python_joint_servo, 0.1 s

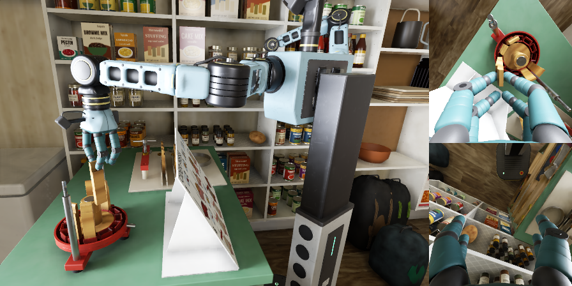R joints -20 147 35 122 -42 67 139, 375 -166 358, 0 0 -100, 0 100 0, 112, tips 19 -66 131, 19 66 131, -19 66 131, -19 -66 131. L joints 93 130 -88 88 -93 94 -28, 122 692 255, -1 0 -100, 97 24 -1, 6, tips 19 11 131, 19 -12 131, -19 -7 130, -19 10 130. Torso joints 876. Base. Camera -519 825 507, 76 -57 -31, -59 -81 3
right.servo_j([-0.347, 2.558, 0.611, 2.123, -0.738, 1.164, 2.430])
right.gripper.move(0.112)
right.move_thumb(0.019, -0.066, 0.131)
right.move_index(0.019, 0.066, 0.131)
right.move_middle(-0.019, 0.066, 0.131)
right.move_ring(-0.019, -0.066, 0.131)
left.servo_j([1.625, 2.261, -1.542, 1.529, -1.619, 1.645, -0.488])
left.gripper.move(0.006)
left.move_thumb(0.019, 0.011, 0.131)
left.move_index(0.019, -0.012, 0.131)
left.move_middle(-0.019, -0.007, 0.130)
left.move_ring(-0.019, 0.010, 0.130)
torso.move(0.876)
base.move(0.000, 0.000, 0.000)

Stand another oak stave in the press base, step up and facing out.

right.servo_j([-0.348, 2.559, 0.610, 2.124, -0.739, 1.162, 2.431])
left.servo_j([1.678, 2.264, -1.708, 1.522, -1.648, 1.516, -0.488])
left.gripper.move(0.000)
left.move_thumb(0.019, 0.006, 0.130)
left.move_index(0.019, -0.004, 0.129)
left.move_middle(-0.019, -0.003, 0.129)
left.move_ring(-0.019, 0.005, 0.129)
